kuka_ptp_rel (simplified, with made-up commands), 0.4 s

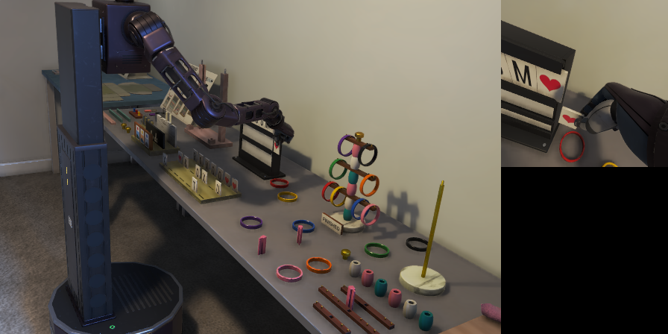R joints 27 33 -28 77 42 -48 29, 577 -207 150, 6 36 -93, 99 -14 1, 0, tips 13 31 105, 14 43 105, 6 37 55, -9 35 49, -18 34 44. Torso joints 783. Base. Camera -499 -1739 738, 49 80 -35, 86 -51 6

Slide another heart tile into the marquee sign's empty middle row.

PTP_REL {A1 0.83, A2 -2.23, A3 -0.95, A4 0.78, A5 -3.32, A6 -2.40, A7 2.63}
